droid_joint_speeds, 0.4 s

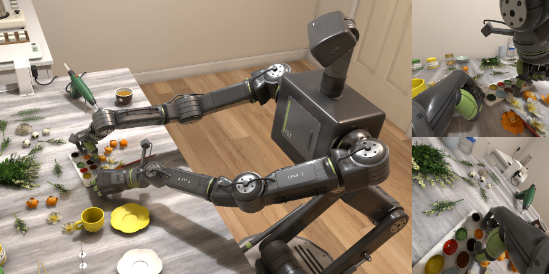R joints 63 22 -36 46 6 -89 73, 657 -397 5, -1 0 -100, 37 -93 0, 28, tips 15 16 107, 17 75 107, 7 44 72, -10 42 62, -21 38 57. L joints 66 -17 -82 35 10 -22 101, 648 -247 16, 25 -64 -73, -94 0 -33, 0, tips 21 -44 80, 17 -48 125, 6 -44 74, -10 -40 66, -22 -38 60. Torso joints 287. Camera 825 831 990, -36 -72 -59, -91 41 7

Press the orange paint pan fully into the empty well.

[0.00, 0.00, 0.00, 0.06, 0.00, -0.05, 0.00, 0.73, 0.005, 0.006, 0.000, 0.000, 0.000, 0.000, 0.000, 0.000, 0.000, 0.000, -0.003, 0.005, -0.001, 0.001, 0.006, 0.00, 0.00, 0.00, 0.00, 0.00, 0.00, 0.00, 1.00, 0.000, 0.000, 0.000, 0.000, 0.000, 0.000, 0.000, 0.000, 0.000, 0.000, 0.000, 0.000, 0.000, 0.000, 0.000, 0.000]
